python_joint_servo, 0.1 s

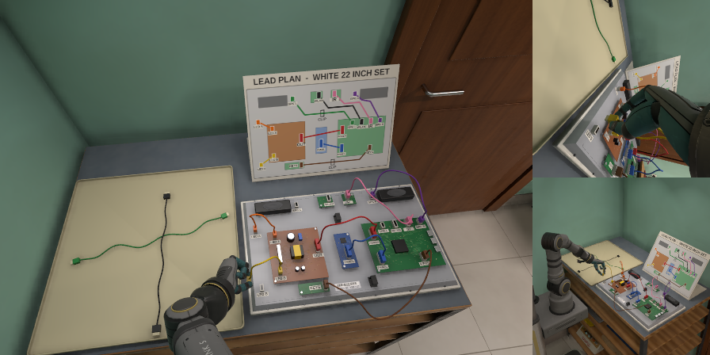R joints -21 -6 12 140 -68 50 72, 384 46 924, 3 -55 -84, 100 -3 5, 2, tips 13 29 104, 14 49 105, 6 37 53. Torso joints 486. Base. Camera 159 35 1601, 58 -7 -81, -13 -99 0
arm.servo_j([-0.371, -0.112, 0.205, 2.436, -1.182, 0.865, 1.265])
arm.gripper.move(0.002)
arm.move_thumb(0.013, 0.029, 0.104)
arm.move_index(0.014, 0.049, 0.105)
arm.move_middle(0.006, 0.037, 0.053)
torso.move(0.486)
base.move(0.000, 0.000, 0.000)

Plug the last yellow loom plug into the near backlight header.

arm.servo_j([-0.369, -0.064, 0.227, 2.496, -1.320, 0.951, 1.352])
arm.gripper.move(0.000)
arm.move_thumb(0.015, 0.041, 0.099)
arm.move_index(0.015, 0.037, 0.101)
